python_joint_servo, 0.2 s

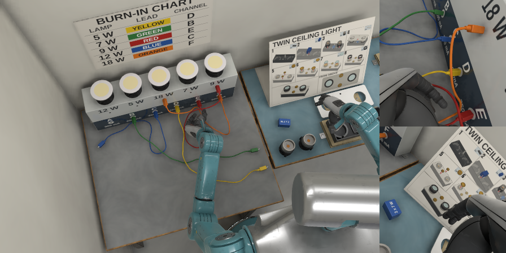R joints 24 33 -8 131 29 -105 27, 443 -271 153, -8 0 -100, 100 0 -8, 96, tips 15 -12 123, 21 106 124, 4 106 125. L joints 26 9 -21 99 -6 -72 141, 610 164 77, 77 -48 -41, -12 -75 65, 19, tips 15 -23 124, 15 -71 126, 6 -43 74. Torso joints 281. Base. Camera 63 342 1445, 35 -9 -93, -27 -96 -1
right.servo_j([0.417, 0.569, -0.134, 2.295, 0.512, -1.834, 0.478])
right.gripper.move(0.096)
right.move_thumb(0.015, -0.012, 0.123)
right.move_index(0.021, 0.106, 0.124)
right.move_middle(0.004, 0.106, 0.125)
left.servo_j([0.450, 0.149, -0.370, 1.720, -0.102, -1.264, 2.465])
left.gripper.move(0.019)
left.move_thumb(0.015, -0.023, 0.124)
left.move_index(0.015, -0.071, 0.126)
left.move_middle(0.006, -0.043, 0.074)
torso.move(0.281)
base.move(0.000, 0.000, 0.000)

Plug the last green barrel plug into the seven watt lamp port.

right.servo_j([0.416, 0.569, -0.136, 2.292, 0.510, -1.831, 0.477])
left.servo_j([0.376, 0.255, -0.402, 1.836, -0.024, -1.187, 2.368])
left.move_index(0.015, -0.070, 0.126)
left.move_middle(0.006, -0.044, 0.074)
